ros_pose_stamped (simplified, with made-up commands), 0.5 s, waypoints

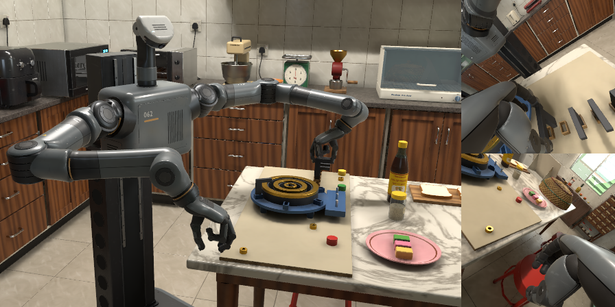R 563 -250 123, 0 0 -100, 71 70 0, 30, tips 17 23 123, 26 70 125, 6 70 124, -13 40 66. L 427 528 126, 0 1 -100, 76 65 0, 32, tips 16 -14 124, 26 -79 125, 6 -45 64, -14 -42 56. Base. Camera 1270 -1042 681, -61 74 -29, 77 64 2
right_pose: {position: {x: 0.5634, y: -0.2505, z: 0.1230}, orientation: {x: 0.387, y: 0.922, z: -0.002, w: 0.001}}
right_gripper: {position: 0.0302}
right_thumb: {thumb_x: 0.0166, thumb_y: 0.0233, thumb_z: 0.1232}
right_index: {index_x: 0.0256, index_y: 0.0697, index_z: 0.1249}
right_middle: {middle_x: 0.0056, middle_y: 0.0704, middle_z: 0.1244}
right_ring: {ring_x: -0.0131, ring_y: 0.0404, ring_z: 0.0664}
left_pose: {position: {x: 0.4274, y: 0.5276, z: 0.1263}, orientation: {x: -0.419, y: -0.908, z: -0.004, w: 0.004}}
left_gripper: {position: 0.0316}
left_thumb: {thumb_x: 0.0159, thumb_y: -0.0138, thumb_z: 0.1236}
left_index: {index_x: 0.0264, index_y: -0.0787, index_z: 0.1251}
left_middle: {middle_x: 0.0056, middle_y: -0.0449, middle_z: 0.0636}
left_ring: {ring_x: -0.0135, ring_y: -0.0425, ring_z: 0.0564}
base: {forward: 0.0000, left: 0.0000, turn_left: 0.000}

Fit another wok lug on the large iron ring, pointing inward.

right_pose: {position: {x: 0.5642, y: -0.2495, z: 0.1228}, orientation: {x: 0.387, y: 0.922, z: -0.002, w: 0.001}}
right_gripper: {position: 0.0307}
right_thumb: {thumb_x: 0.0165, thumb_y: 0.0233, thumb_z: 0.1232}
right_index: {index_x: 0.0256, index_y: 0.0696, index_z: 0.1249}
right_middle: {middle_x: 0.0056, middle_y: 0.0703, middle_z: 0.1244}
right_ring: {ring_x: -0.0133, ring_y: 0.0404, ring_z: 0.0665}
left_pose: {position: {x: 0.4470, y: 0.4819, z: 0.1543}, orientation: {x: -0.179, y: -0.984, z: -0.005, w: 0.001}}
left_gripper: {position: 0.0161}
left_thumb: {thumb_x: 0.0223, thumb_y: -0.0483, thumb_z: 0.1145}
left_index: {index_x: 0.0234, index_y: -0.0452, index_z: 0.1146}
left_middle: {middle_x: 0.0056, middle_y: -0.0450, middle_z: 0.0636}
left_ring: {ring_x: -0.0133, ring_y: -0.0418, ring_z: 0.0570}
